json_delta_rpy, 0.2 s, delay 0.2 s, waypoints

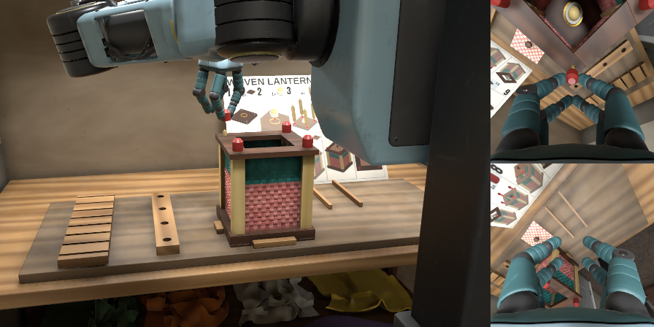R 506 -65 253, 0 0 -100, -66 -75 0, 30, tips 19 -23 131, 19 23 131, -19 23 131, -19 -23 131. L 471 212 241, 7 7 -99, -71 71 0, 13, tips 18 14 130, 19 -15 131, -19 -5 127, -19 7 127. Base. Camera -476 366 414, 94 -21 -28, -21 -98 0

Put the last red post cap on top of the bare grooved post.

{"right": {"position": {"x": 0.4, "y": 0.1, "z": -0.2}, "rotation": {"roll": -0.3, "pitch": 0.1, "yaw": -0.1}, "grip": 0.26, "thumb": {"thumb_x": 0.0, "thumb_y": 0.2, "thumb_z": -0.1}, "index": {"index_x": 0.0, "index_y": 0.1, "index_z": -0.1}, "middle": {"middle_x": 0.0, "middle_y": 0.1, "middle_z": -0.1}, "ring": {"ring_x": 0.0, "ring_y": -0.1, "ring_z": -0.1}}, "left": {"position": {"x": 0.3, "y": 1.4, "z": -11.0}, "rotation": {"roll": 0.0, "pitch": 0.0, "yaw": -0.8}, "grip": 0.00, "thumb": {"thumb_x": 0.0, "thumb_y": -11.9, "thumb_z": -4.6}, "index": {"index_x": 0.0, "index_y": 19.0, "index_z": -8.0}, "middle": {"middle_x": 0.0, "middle_y": 8.4, "middle_z": -4.1}, "ring": {"ring_x": 0.0, "ring_y": -8.8, "ring_z": -4.0}}, "base": {"forward": 0.1, "left": 0.0, "turn_left": 0.0}}
